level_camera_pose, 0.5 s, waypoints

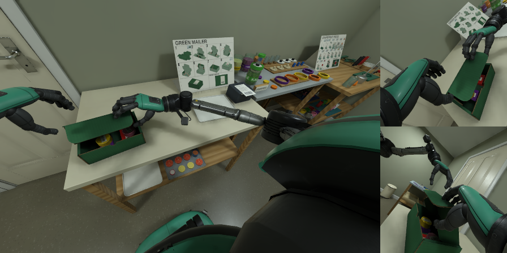R -200 339 317, -76 60 -24, -57 -80 -18, 63, tips 16 11 125, 21 86 126, 5 91 125, -13 85 121, -27 86 109. L -344 273 249, 9 94 34, -18 35 -92, 60, tips 15 -10 124, 21 -85 125, 4 -85 125, -12 -85 122, -28 -87 109. Base. Head -30 42. Camera 484, 5 75 66, 100 -7 0
R450585329424560476443420482063t500500500i500500500m500500500r500500500l500500500 L414568312509594534482535408060t500500500i500500500m500500500r500500500l500500500 B500500500 E500500

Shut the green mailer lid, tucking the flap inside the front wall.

R450585330424560476442420483066t499497500i500502500m499497500r500498500 L421570319502600501520501402061
